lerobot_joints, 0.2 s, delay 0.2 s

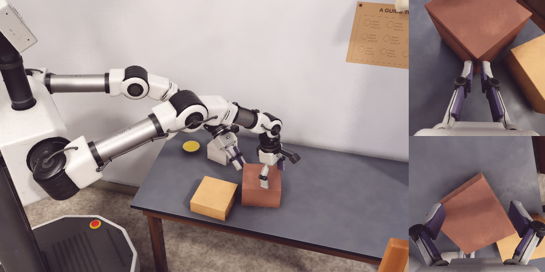R joints 108 3 51 -11 -52 -110, 734 -311 116, 7 -14 -99, -92 -40 -1, 95. L joints 92 -22 42 75 -45 69, 701 -155 71, 15 -78 -60, -98 -20 0, 12. Torso joints 414. Camera 30 -1159 1170, 36 69 -62, 88 -48 -2
{"right_j1.pos": 108.0, "right_j2.pos": 3.0, "right_j3.pos": 51.4, "right_j4.pos": -11.1, "right_j5.pos": -52.0, "right_j6.pos": -110.1, "right_grip.pos": 99, "left_j1.pos": 92.4, "left_j2.pos": -21.6, "left_j3.pos": 41.5, "left_j4.pos": 74.9, "left_j5.pos": -44.7, "left_j6.pos": 68.6, "left_grip.pos": 13, "t1.pos": 414.1}

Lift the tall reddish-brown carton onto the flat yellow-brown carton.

{"right_j1.pos": 99.4, "right_j2.pos": 7.1, "right_j3.pos": 36.3, "right_j4.pos": -1.5, "right_j5.pos": -62.7, "right_j6.pos": -108.2, "right_grip.pos": 99, "left_j1.pos": 92.5, "left_j2.pos": -21.6, "left_j3.pos": 41.7, "left_j4.pos": 75.2, "left_j5.pos": -44.7, "left_j6.pos": 68.3, "left_grip.pos": 13, "t1.pos": 414.1}
